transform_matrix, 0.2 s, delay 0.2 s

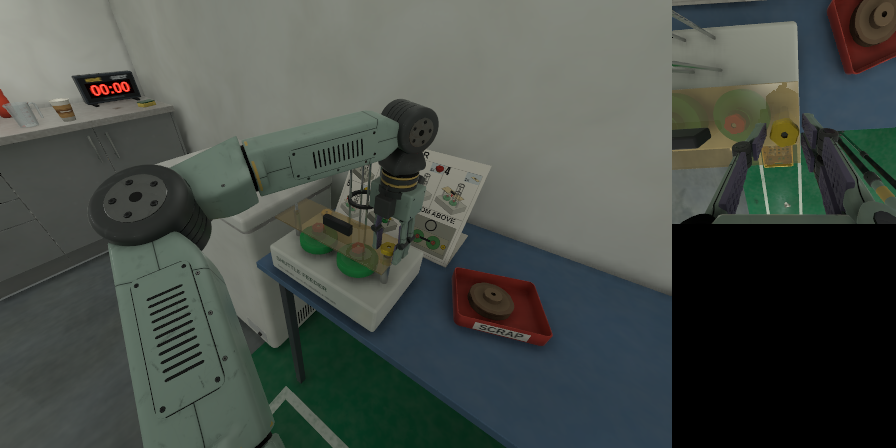R 606 -265 145, 0 0 -100, -88 -48 0, 44. Base. Camera 239 -27 515, 76 -25 -59, -31 -95 0
matrix: 0.481 -0.877 0.002 0.606 -0.877 -0.481 -0.001 -0.265 0.002 -0.001 -1.000 0.145; gripper: 0.044
base: 0.000 0.000 0.000

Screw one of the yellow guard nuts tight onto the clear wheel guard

matrix: 0.665 -0.747 0.003 0.606 -0.747 -0.665 -0.001 -0.265 0.003 -0.001 -1.000 0.145; gripper: 0.024
